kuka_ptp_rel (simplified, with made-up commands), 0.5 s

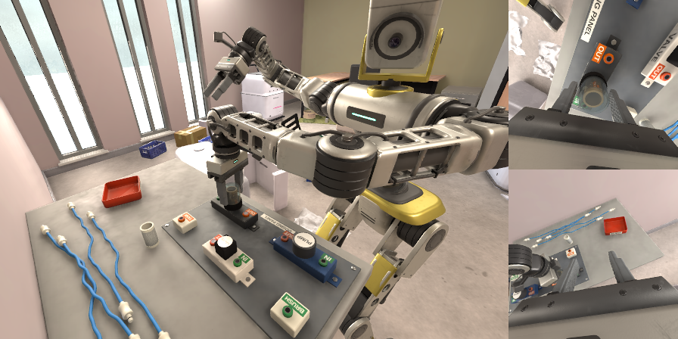R joints 149 79 -111 126 -90 75 40, 425 -290 309, 75 12 -64, 16 -99 0, 56. L joints 89 -5 -84 67 87 -95 -165, 452 -93 73, 0 0 -100, 84 54 0, 58. Torso joints 366. Base. Camera 593 416 426, -34 -81 -47, -91 40 -4

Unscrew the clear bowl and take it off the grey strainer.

L: PTP_REL {A1 -0.02, A2 -0.01, A3 0.02, A4 0.01, A5 -0.04, A6 -0.01, A7 0.91}
L: GRIP(36.2)
